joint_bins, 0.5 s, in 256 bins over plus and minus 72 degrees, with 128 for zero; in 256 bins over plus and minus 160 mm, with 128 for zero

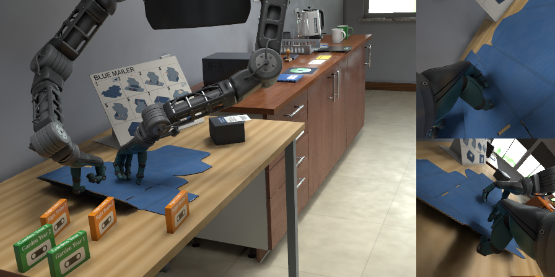R joints 22 42 -40 71 81 -98 -131, 379 -339 47, -7 4 -100, -78 62 7, 24, tips 17 21 105, 16 77 108, 6 44 74, -10 40 66. L joints 32 -6 -87 66 65 -48 -78, 245 -241 19, 16 -18 -97, 71 70 -1, 36, tips 16 -18 125, 20 -68 125, 4 -69 125, -12 -70 122. Torso joints 518. Base. Camera 1818 11 644, -95 -1 -31, 2 100 -7

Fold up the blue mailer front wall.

125 132 129 138 128 130 133 65 128 124 129 128 128 128 128 128 128 128 128 128 128 128 128 128 128 128 128 103 127 121 127 129 126 127 128 128 128 128 128 128 128 128 128 128
